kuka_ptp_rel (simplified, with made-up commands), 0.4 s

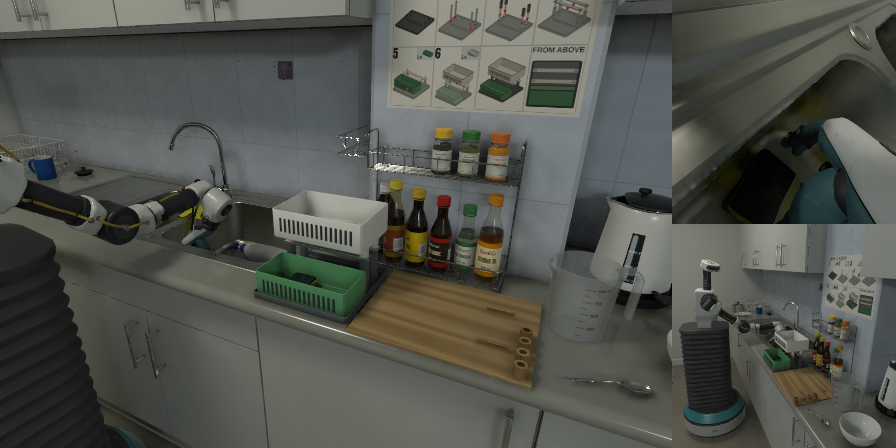R joints 50 -7 47 24 -102 -103, 550 -94 744, 4 -10 -99, -38 92 -11, 95, tips 15 -8 124, 24 102 125, 6 102 125, -10 41 66, -21 39 59. Torso joints 309. Base. Camera -198 -1136 1376, 76 52 -38, 56 -83 -1

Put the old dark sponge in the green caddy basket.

PTP_REL {A1 2.31, A2 -0.08, A3 -9.46, A4 -0.68, A5 5.04, A6 -2.70}
GRIP(94.4)
